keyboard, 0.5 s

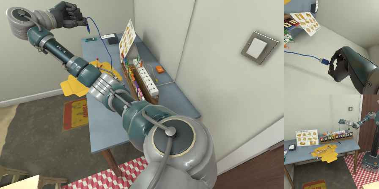R -226 191 600, 92 18 34, -33 -8 94, 0, tips 16 38 107, 20 51 108, 7 46 62, -10 44 56, -22 42 50. Base. Head -64 47. Camera 1514, 0 73 68, 100 0 0

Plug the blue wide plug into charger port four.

> d1 f1 w2
